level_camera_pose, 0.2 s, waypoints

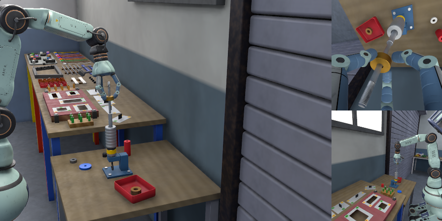R -243 402 1521, 18 95 -24, 41 15 90, 31, tips 0 -26 146, 16 9 144, -23 14 146. Base. Camera 753, 0 29 96, 100 0 0
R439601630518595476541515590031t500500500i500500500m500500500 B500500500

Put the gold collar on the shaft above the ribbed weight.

R439605630523592469542519589017t500506498i501500500m505493497
